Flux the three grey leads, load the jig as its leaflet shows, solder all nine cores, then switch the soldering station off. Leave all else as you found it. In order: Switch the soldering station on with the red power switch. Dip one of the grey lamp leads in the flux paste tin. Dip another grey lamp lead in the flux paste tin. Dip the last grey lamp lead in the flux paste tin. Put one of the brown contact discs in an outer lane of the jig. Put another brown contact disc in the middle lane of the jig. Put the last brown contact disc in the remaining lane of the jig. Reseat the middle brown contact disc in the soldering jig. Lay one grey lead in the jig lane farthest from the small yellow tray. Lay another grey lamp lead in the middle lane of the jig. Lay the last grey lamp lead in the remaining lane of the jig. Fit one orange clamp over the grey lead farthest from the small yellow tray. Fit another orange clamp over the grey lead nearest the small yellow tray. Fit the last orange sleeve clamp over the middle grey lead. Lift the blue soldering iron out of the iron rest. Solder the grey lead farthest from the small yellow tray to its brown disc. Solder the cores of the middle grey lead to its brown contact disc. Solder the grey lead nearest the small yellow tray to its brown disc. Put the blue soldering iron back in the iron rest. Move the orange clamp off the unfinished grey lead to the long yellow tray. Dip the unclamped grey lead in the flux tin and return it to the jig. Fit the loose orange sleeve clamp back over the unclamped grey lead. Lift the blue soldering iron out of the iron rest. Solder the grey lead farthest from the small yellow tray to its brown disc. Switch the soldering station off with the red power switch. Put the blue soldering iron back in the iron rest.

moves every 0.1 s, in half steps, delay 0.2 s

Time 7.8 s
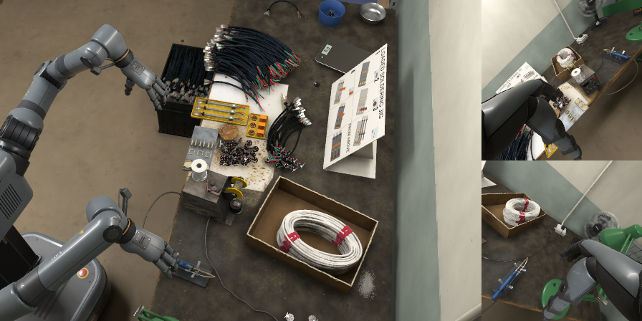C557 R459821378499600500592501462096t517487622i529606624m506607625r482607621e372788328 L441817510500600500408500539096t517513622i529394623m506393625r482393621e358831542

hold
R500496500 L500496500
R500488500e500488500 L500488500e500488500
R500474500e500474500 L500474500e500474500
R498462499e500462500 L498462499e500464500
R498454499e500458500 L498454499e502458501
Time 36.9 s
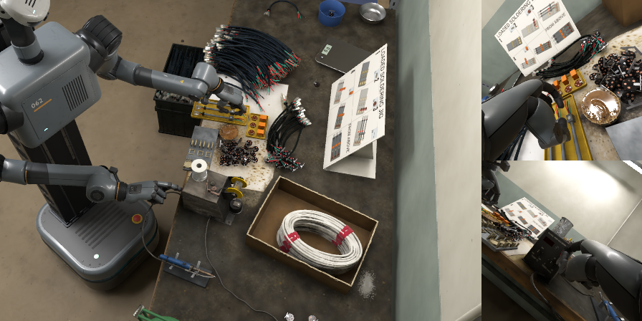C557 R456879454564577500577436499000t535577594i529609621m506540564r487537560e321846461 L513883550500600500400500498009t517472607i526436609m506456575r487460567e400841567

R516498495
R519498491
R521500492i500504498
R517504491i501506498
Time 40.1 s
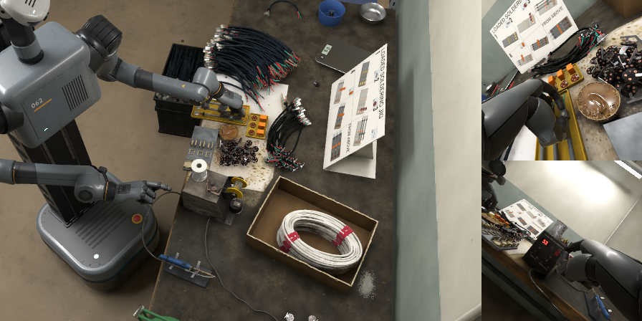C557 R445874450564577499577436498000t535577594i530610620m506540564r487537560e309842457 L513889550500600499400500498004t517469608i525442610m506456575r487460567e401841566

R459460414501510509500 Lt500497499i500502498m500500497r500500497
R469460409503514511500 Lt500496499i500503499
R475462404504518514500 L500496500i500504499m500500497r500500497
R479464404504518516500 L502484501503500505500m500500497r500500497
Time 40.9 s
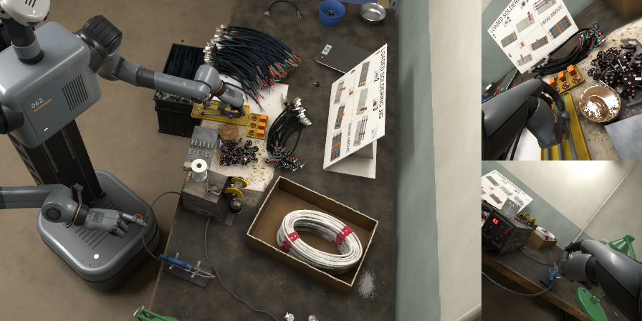C557 R430858411548587492585452479000t535577594i530610620m506540564r487537560e298832428 L512884548493600501400493498003t517469608i525443609m506456569r487459562e403841567

R479464404504518516500e500454425 L435498440t501492497i499507497m500500497e463488512
R480464402504516516500e501454434 L444510450e464486514
R479464404504516516500e504452440 L462514466m500499498r500499498e477488514
R482464407502518515500e506450445 L482510482e491492510
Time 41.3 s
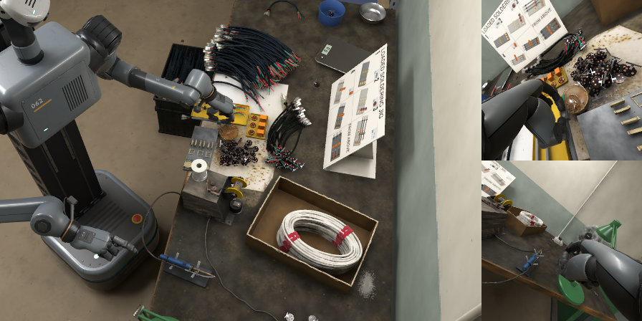C557 R426852393538592489586461468000t535577594i530610620m506540564r487537560e298825416 L500883538488599503401488498003t517469608i525443609m506456566r487458559e399840567

R484466409502518515500e507452450
R485472424503514511500
R489480447501510509500
R494490473 L499500502
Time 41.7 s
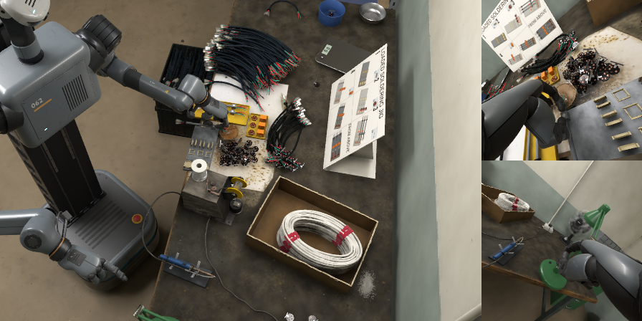C557 R421844372525596488585472456000t535577594i530610620m506540564r487537560e299812402 L497884535488599502401488498003t517469608i525444610m506455564r486457557e396838569

hold
R498498499
R500500500
L500500500498500501500
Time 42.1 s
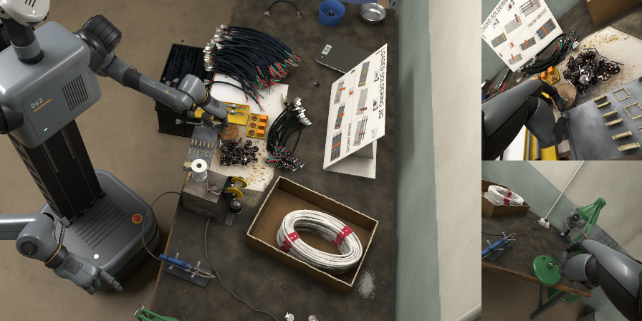C557 R420843368523597488585474454000t535577594i530610620m506540564r487537560e300810400 L497884535488599502401488498003t517469608i525444610m506455564r486457557e395838570

L500502500494500500500
L502506501489500501500
L501508502485500502500
L499510502485500502500
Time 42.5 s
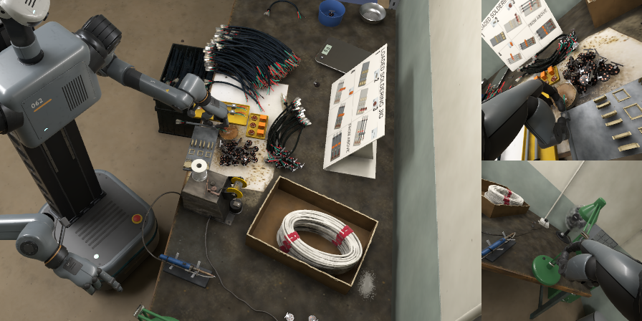C557 R420843368523597487585474454000t535577594i530610620m506540564r487537560e300810400 L497885535488599498401488499003t517469608i525444610m506455564r486457557e395838570

L499510502489500501500
L499510502
hold
hold
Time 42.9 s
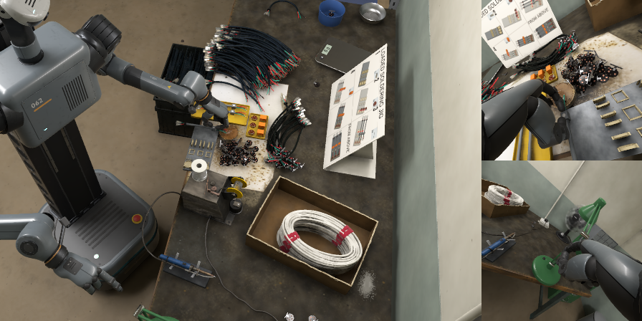C557 R420843368523597487585474454000t535577594i530610620m506540564r487537560e300810400 L497887535487599490401486500003t517469608i525444610m506455564r486457557e394838570

hold
hold
hold
L500500500499500502500
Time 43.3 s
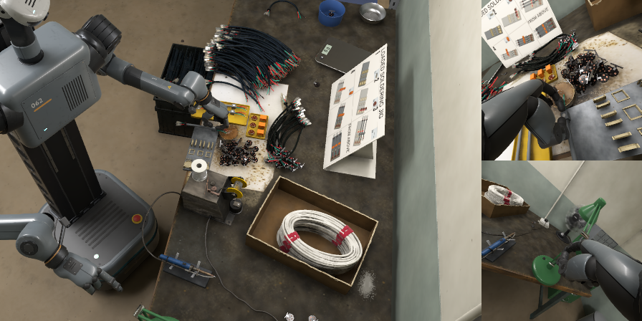C557 R420843368523597487585474454000t535577594i530610620m506540564r487537560e300810400 L497887535487599490401486500003t517469608i525444610m506455564r486457557e394838570

L500500500499500504500
hold
L502500501
hold
